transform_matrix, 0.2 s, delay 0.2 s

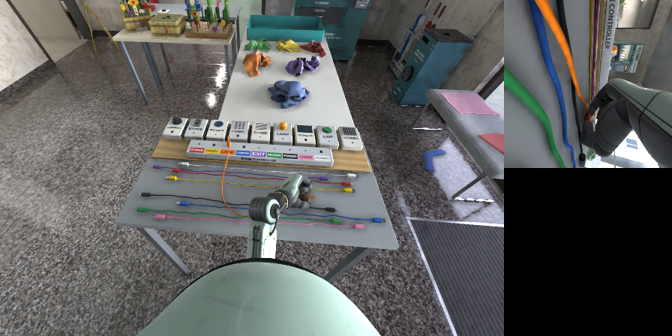R 541 -158 7, 11 -81 -57, 99 10 6, 1, tips 22 41 128, 24 69 131, 8 52 84, -14 49 75. Base. Camera 106 8 678, 63 7 -77, 11 -99 0
matrix: -0.005 0.994 0.114 0.541 0.573 0.096 -0.814 -0.158 -0.820 0.061 -0.570 0.007; gripper: 0.001; thumb: 0.022 0.041 0.128; index: 0.024 0.069 0.131; middle: 0.008 0.052 0.084; ring: -0.014 0.049 0.075
base: 0.000 0.000 0.000

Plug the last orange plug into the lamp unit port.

matrix: -0.006 0.994 0.113 0.542 0.580 0.095 -0.809 -0.157 -0.815 0.061 -0.577 0.010; gripper: 0.000; thumb: 0.024 0.050 0.124; index: 0.026 0.060 0.126; middle: 0.008 0.052 0.079; ring: -0.014 0.050 0.070
